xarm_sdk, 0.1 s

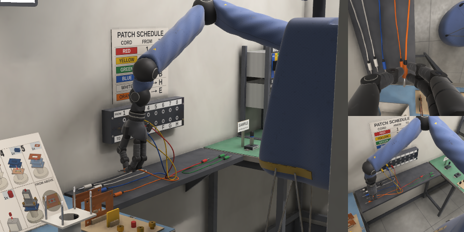R 674 198 935, 13 8 -99, -98 14 -12, 5, tips 0 -16 176, 15 11 177, -15 11 177. Base. Camera -635 1636 1481, 60 -78 -18, -79 -61 0
arm.set_servo_cartesian([674.1, 197.8, 934.9, -173.1, 5.8, -97.2])
arm.set_gripper_position(25)
arm.move_thumb(0.0, -16.0, 175.6)
arm.move_index(15.2, 10.9, 177.3)
arm.move_middle(-15.2, 11.1, 177.5)
base.move(0.0, 0.0, 0.0)

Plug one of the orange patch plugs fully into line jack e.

arm.set_servo_cartesian([678.0, 178.2, 983.2, -169.2, 11.1, -103.6])
arm.set_gripper_position(0)
arm.move_thumb(0.0, 13.3, 159.8)
arm.move_index(15.2, -12.4, 166.4)
arm.move_middle(-15.2, -11.4, 166.8)
base.move(0.1, 0.0, 0.0)
